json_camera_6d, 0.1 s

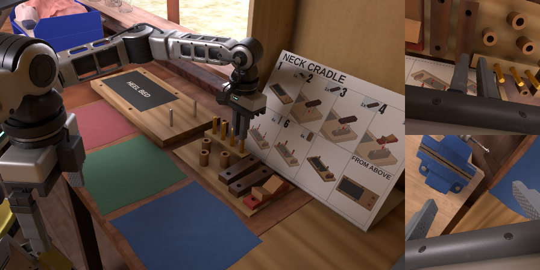R -195 100 497, -1 83 56, 8 -55 83, 110. L 95 -5 918, -1 83 55, -62 -44 65, 13. Base. Camera 1517, 1 -83 -56
{"right": {"position": [-0.195, 0.100, 0.497], "rotation": [-0.997, -0.053, 0.058, 0.078, -0.554, 0.829], "gripper": 0.110}, "left": {"position": [0.095, -0.005, 0.918], "rotation": [-0.783, 0.337, -0.523, -0.622, -0.439, 0.649], "gripper": 0.013}, "base": [0.000, 0.000, 0.000]}

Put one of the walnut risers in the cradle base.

{"right": {"position": [-0.195, 0.100, 0.497], "rotation": [-0.997, -0.053, 0.058, 0.078, -0.554, 0.829], "gripper": 0.110}, "left": {"position": [0.097, 0.005, 0.921], "rotation": [-0.771, 0.345, -0.535, -0.637, -0.433, 0.638], "gripper": 0.020}, "base": [0.000, 0.000, 0.000]}
